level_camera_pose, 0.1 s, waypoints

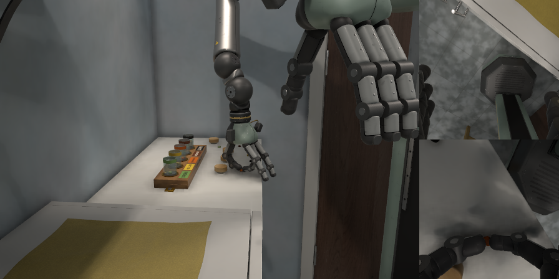R 90 356 1022, 5 100 -3, 78 -6 -63, 3, tips 0 -13 128, 23 86 141, 0 8 130, -23 89 140. L 129 70 391, 0 100 0, -41 0 91, 126, tips 0 76 145, 23 -74 147, 0 -74 147, -23 -74 147. Base. Camera 360, 0 25 97, 100 2 0
R522589505505600497578494437003t500500500i500500500m500500500r500500500 L532518348500600500459500591126t500500500i500500500m500500500r500500500 B500500500

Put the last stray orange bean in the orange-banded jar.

R522588506504600497578495437000t500501499i500503498m500498499 L532517348500600500459500591126 B499500500
